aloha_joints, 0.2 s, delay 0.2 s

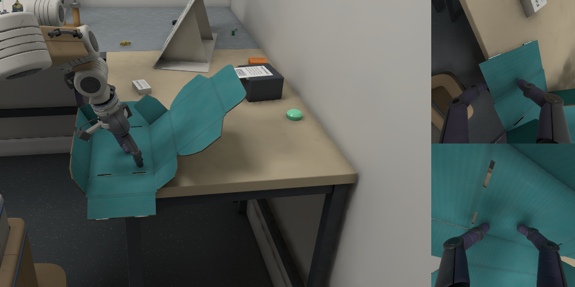R joints 113 4 -116 88 -56 2 62, 488 -58 19, 32 14 -94, -40 92 0, 50, tips 0 -33 146, 0 33 146. L joints 119 24 -125 130 -62 -27 -7, 420 212 8, 51 -1 -86, 82 -30 49, 50, tips 0 34 146, 0 -33 147. Torso joints 374. Base. Camera 479 -1021 636, 18 84 -52, 98 -18 5
[2.069, 0.425, -2.182, 2.270, -1.087, -0.479, -0.124, 0.40, 0.000, 0.034, 0.146, 0.000, -0.033, 0.147, 1.968, 0.073, -2.018, 1.535, -0.982, 0.034, 1.081, 0.39, 0.000, -0.033, 0.146, 0.000, 0.033, 0.146, 0.374, 0.000, 0.000, 0.000]

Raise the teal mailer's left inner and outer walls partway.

[2.171, 0.623, -2.094, 2.267, -0.992, -0.290, -0.583, 0.40, 0.000, 0.034, 0.146, 0.000, -0.034, 0.146, 1.940, 0.068, -2.037, 1.521, -0.967, 0.023, 1.066, 0.49, 0.000, -0.038, 0.148, 0.000, 0.039, 0.148, 0.374, 0.000, 0.000, 0.000]
